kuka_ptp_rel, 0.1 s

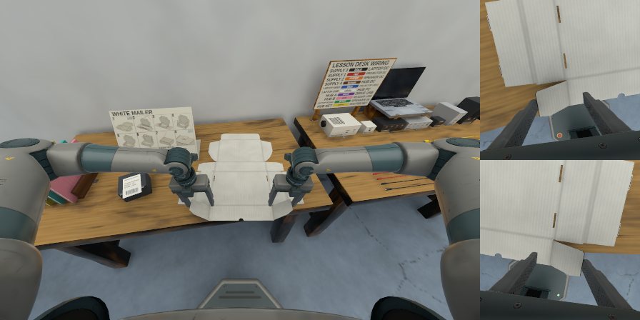R joints 78 45 -102 125 -108 75 -97, 462 -177 82, 0 7 -100, 0 -100 -7, 90. L joints 77 44 -101 125 -109 75 -96, 461 168 82, 0 -8 -100, 0 -100 8, 91. Torso joints 774. Base. Head 0 47. Camera 135 0 699, 68 0 -73, 0 -100 0

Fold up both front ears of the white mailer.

R: PTP_REL {A1 -1.34, A2 2.16, A3 0.12, A4 -0.88, A5 0.15, A6 -3.08, A7 -3.11}
R: GRIP(89.6)
L: PTP_REL {A1 -1.32, A2 1.99, A3 0.07, A4 -0.82, A5 0.11, A6 -2.89, A7 -2.72}
L: GRIP(90.4)
